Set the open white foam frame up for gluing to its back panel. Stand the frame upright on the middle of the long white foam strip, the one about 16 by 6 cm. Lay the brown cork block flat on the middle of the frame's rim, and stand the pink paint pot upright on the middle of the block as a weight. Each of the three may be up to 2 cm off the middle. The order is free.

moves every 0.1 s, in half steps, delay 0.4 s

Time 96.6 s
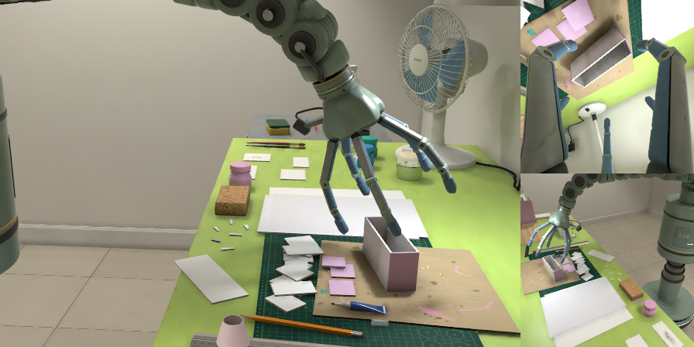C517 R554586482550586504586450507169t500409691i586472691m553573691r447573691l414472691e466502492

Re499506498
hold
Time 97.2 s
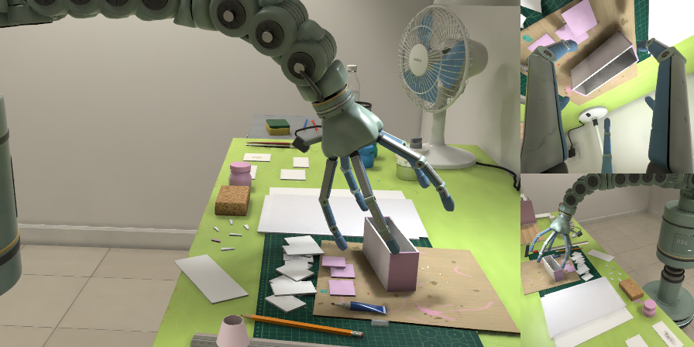C517 R554592482550586504586450507169t500409691i586472691m553573691r447573691l414472691e466510492

R507510503
R505508504
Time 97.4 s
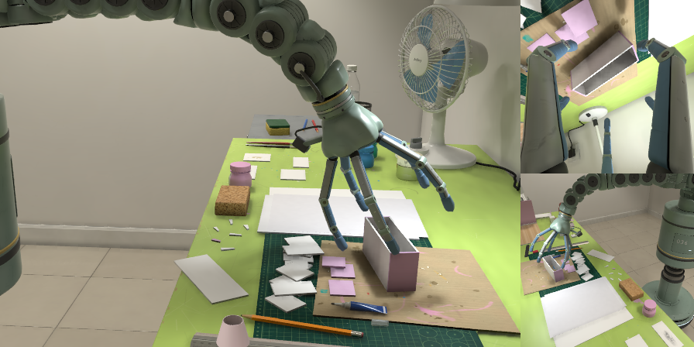C517 R554592482550586504586450507169t500409691i586472691m553573691r447573691l414472691e466510492

R505510504
R507512503
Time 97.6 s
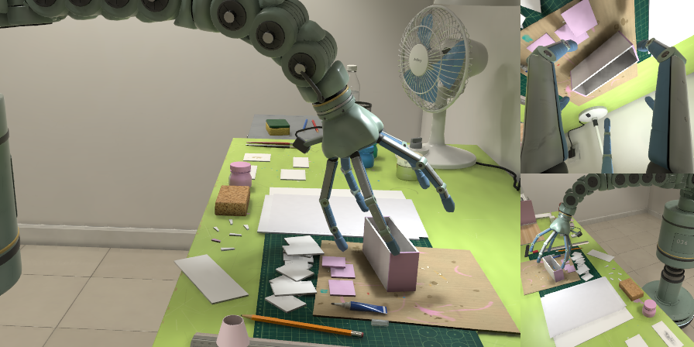C517 R554593482550587504586450507169t500409691i586472691m553573691r447573691l414472691e466510492

R508512505
R508510505498500501500
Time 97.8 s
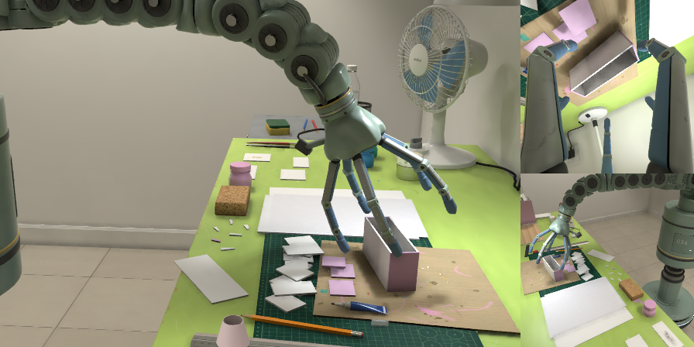C517 R555593482550586504586450507169t500409691i586472691m553573691r447573691l414472691e466512492

R507508503
R505510501
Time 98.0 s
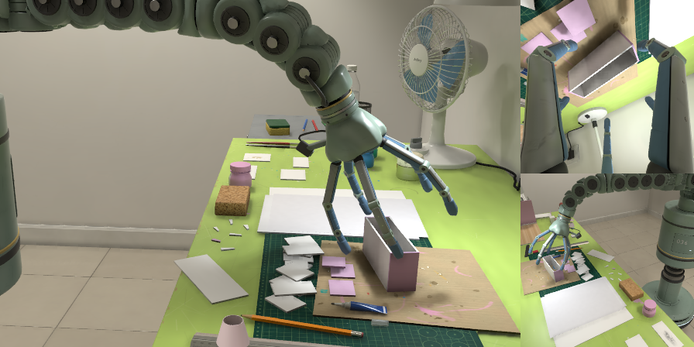C517 R555594482550587504586450507169t500409691i586472691m553573691r447573691l414472691e467514493

R501514502
R504512502
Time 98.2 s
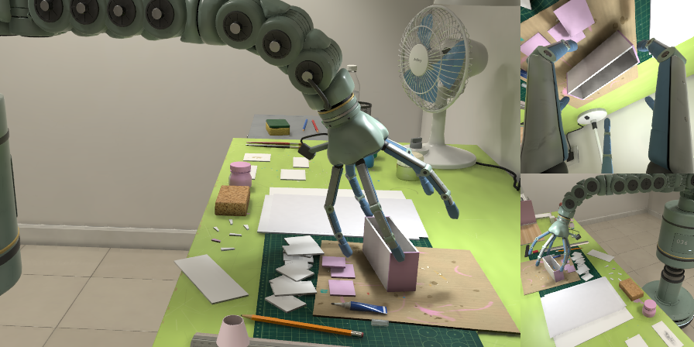C517 R556596483550587504586450507169t500409691i586472691m553573691r447573691l414472691e467517493

R505508501
R504508500
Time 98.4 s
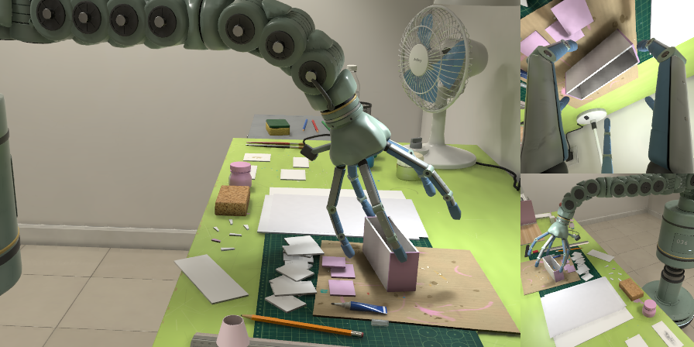C517 R557596483550587504586450508169t500409691i586472691m553573691r447573691l414472691e468519493

hold
hold
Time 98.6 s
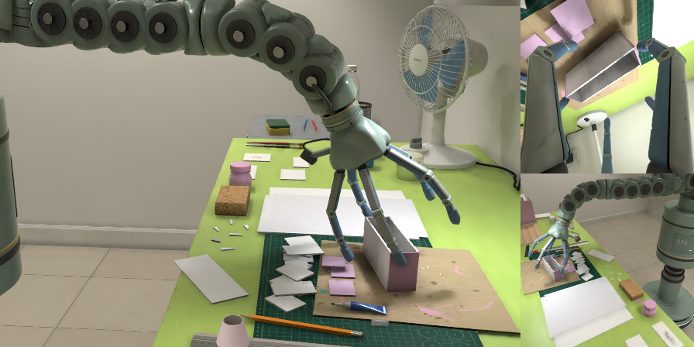C517 R557598483549587504587451508169t500409691i586472691m553573691r447573691l414472691e468522493

hold
hold
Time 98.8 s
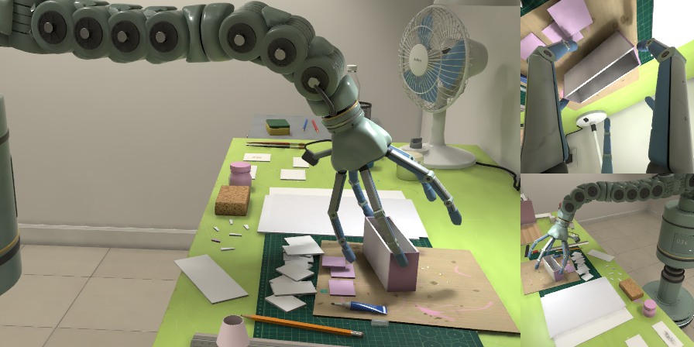C517 R557599483549587504587450508169t500409691i586472691m553573691r447573691l414472691e468525493

Ri490503500l510503500
hold
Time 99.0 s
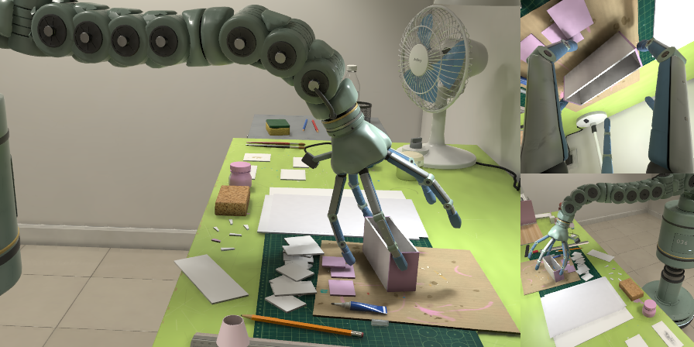C517 R557599483549587504587450508169t500409691i586472691m553573691r447573691l414472691e468527493

Ri490503500l510503500
Ri489503500l511504500
Ri484505501l516505501
Ri480507502l520507502
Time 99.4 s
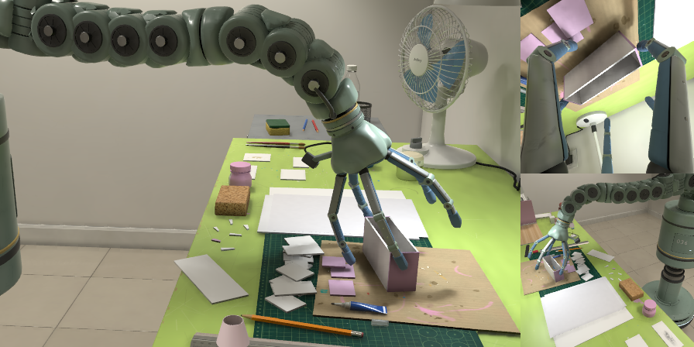C517 R557599483549587504586450508169t500409691i584473691m553573691r447573691l416473691e468526493

Ri477507502l523507502
hold
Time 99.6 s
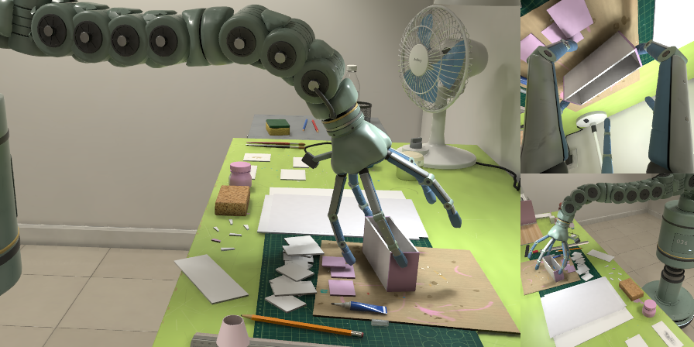C517 R557599483549587504586450508169t500409691i580474691m553573691r447573691l420474691e468526493

hold
R497482499e501462495
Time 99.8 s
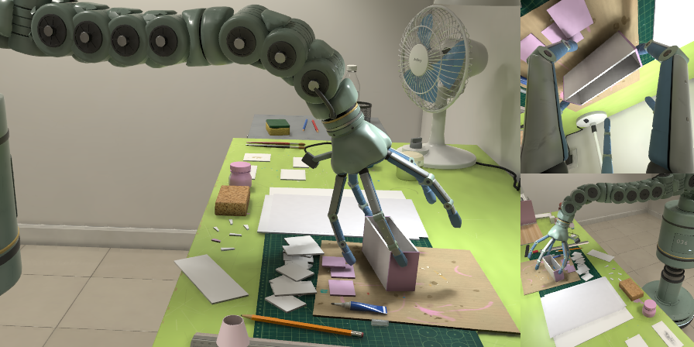C517 R557599483550587504586450508169t500409691i579474690m553573691r447573691l421474690e468526493

R493464500
R485456498500498500500
R470462497501496502500e484424500
R458462492501494502500e476426503
